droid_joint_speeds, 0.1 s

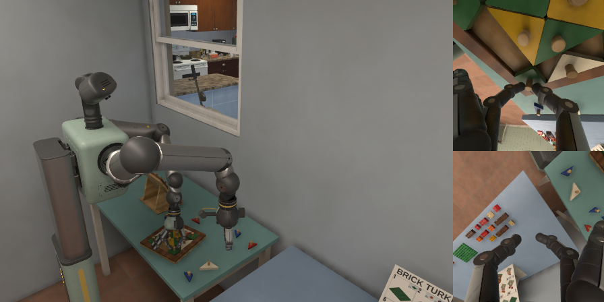R joints 24 124 -36 123 -67 21 50, 299 -542 344, 0 -1 -100, 50 87 -1, 24, tips 0 -21 145, 23 103 129, 0 20 147, -23 103 129. L joints 81 -4 -125 98 -37 -4 -12, 291 -133 49, -22 -29 -93, 93 -35 -11, 10, tips 0 15 145, 23 -98 133, 0 -13 147, -23 -93 137. Torso joints 815. Base. Camera -247 -1268 1091, 54 73 -41, 80 -59 1

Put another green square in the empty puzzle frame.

[0.00, 0.00, 0.00, 0.00, 0.00, 0.00, 0.00, 0.81, 0.000, 0.000, 0.000, 0.000, 0.000, 0.000, 0.000, 0.000, 0.000, 0.000, 0.000, 0.000, -0.05, -0.03, -0.02, -0.07, 0.02, 0.00, -0.03, 1.00, 0.000, 0.000, 0.000, 0.000, 0.000, 0.000, 0.000, 0.000, 0.000, 0.000, 0.000, 0.000, 0.000, 0.000, 0.000, 0.00]
